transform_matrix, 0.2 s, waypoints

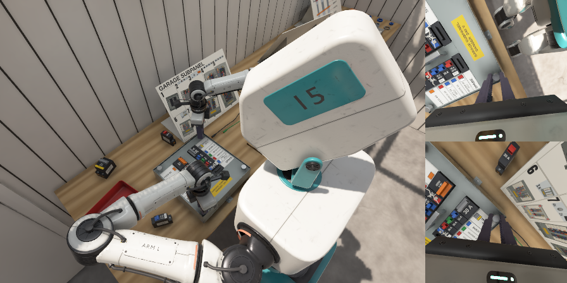R 544 -121 89, 0 0 -100, 60 -80 0, 20. L 288 123 88, 0 0 -100, -95 31 0, 21. Base. Camera 20 335 946, 42 -43 -80, -73 -69 -1
right matrix: 0.799 0.601 0.004 0.544 0.601 -0.799 0.003 -0.121 0.005 0.001 -1.000 0.089; gripper: 0.020
left matrix: -0.309 -0.951 0.000 0.288 -0.951 0.309 -0.001 0.123 0.001 -0.001 -1.000 0.088; gripper: 0.021
base: 0.000 0.000 0.000

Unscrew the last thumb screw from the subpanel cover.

right matrix: 0.803 0.596 -0.001 0.544 0.596 -0.803 0.001 -0.121 0.000 -0.001 -1.000 0.088; gripper: 0.030
left matrix: -0.314 -0.949 0.000 0.288 -0.949 0.314 0.000 0.123 0.000 0.000 -1.000 0.087; gripper: 0.031
